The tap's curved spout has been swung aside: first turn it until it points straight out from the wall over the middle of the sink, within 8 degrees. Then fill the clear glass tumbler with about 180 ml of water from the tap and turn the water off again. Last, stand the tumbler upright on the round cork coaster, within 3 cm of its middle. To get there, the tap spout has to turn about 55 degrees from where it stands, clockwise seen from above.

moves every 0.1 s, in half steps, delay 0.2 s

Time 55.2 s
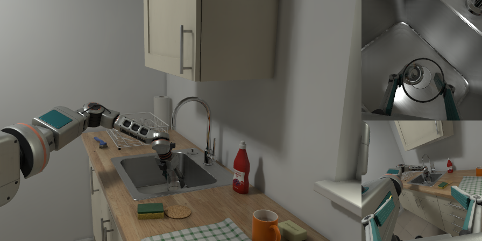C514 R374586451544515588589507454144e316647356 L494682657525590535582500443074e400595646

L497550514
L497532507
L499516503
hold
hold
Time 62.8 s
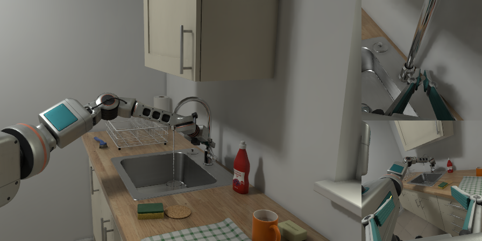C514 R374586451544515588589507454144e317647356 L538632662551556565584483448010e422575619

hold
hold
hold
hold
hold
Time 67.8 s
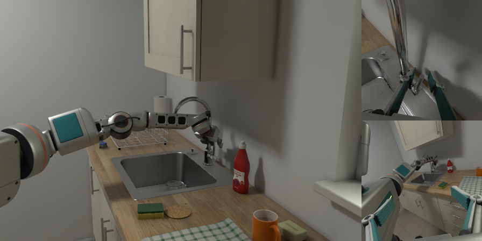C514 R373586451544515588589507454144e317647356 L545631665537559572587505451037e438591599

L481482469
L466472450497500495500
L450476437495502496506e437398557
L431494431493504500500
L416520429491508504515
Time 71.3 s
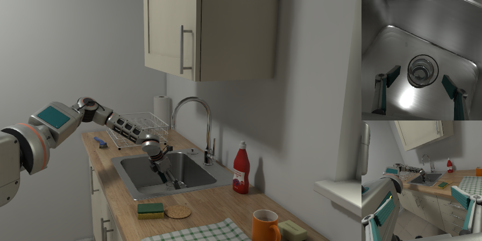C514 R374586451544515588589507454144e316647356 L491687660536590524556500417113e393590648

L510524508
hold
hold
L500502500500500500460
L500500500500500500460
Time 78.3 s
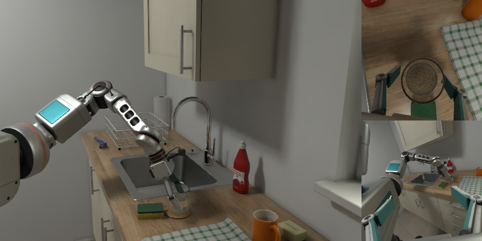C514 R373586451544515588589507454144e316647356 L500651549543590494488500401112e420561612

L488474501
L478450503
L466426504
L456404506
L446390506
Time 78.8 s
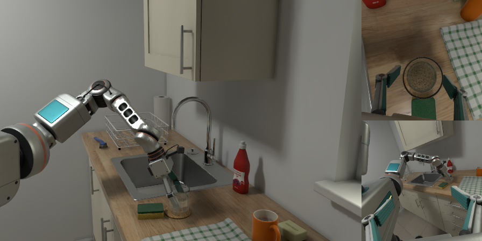C514 R374586451544515588589507454144e316647356 L499648550544590494488500401112e418560613

L444384507
L446388506
L455406504
L466430504
L479458502
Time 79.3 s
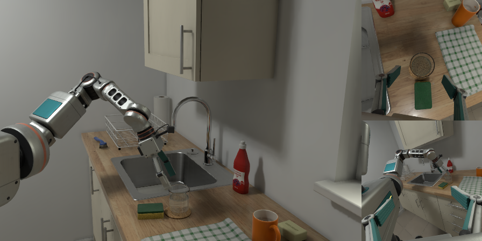C514 R373586451544515588589507454144e316647356 L489627551544590494488499401112e407552618

hold
L496492501
hold
hold
hold
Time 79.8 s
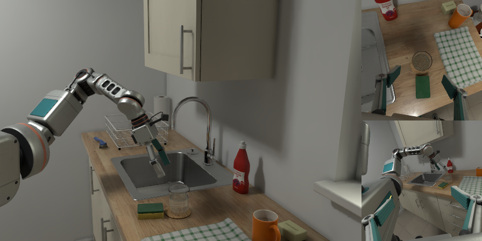C514 R374586451544515588589507454144e316647356 L485618551544590494488500401112e402549619

hold
hold
hold
hold
hold
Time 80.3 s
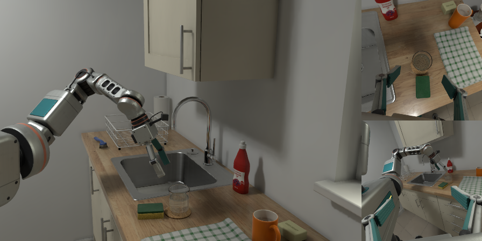C514 R373586451544515588589507454144e316647356 L485618551543590494488500401112e402549619

hold
hold
hold
hold
hold
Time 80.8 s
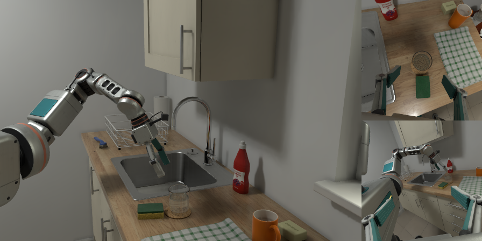C514 R373586451544515588589507454144e316647356 L485618551543590494488500401112e402549619

hold
hold
hold
hold
hold
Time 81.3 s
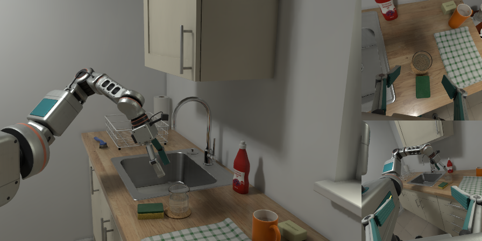C514 R373586451544515588589507454144e316647356 L485618551543590494488500401112e402549619

done
